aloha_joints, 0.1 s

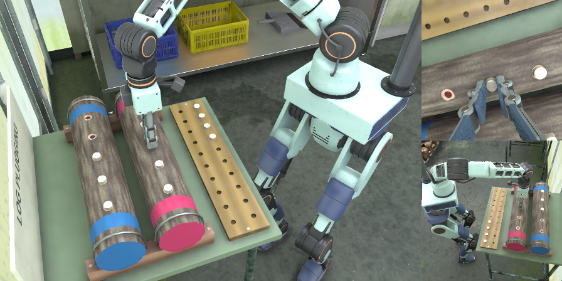R joints -112 -53 -114 97 -53 67 37, 496 -220 157, 0 -1 -100, 40 91 -1, 18. Torso joints 357. Base. Camera 893 420 887, -49 -51 -71, -72 69 0
[-1.955, -0.927, -1.996, 1.692, -0.928, 1.161, 0.641, 0.13, 0.357, 0.000, 0.000, 0.000]

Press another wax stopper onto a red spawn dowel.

[-1.952, -0.925, -1.991, 1.691, -0.923, 1.163, 0.638, 0.00, 0.357, 0.000, 0.000, 0.000]
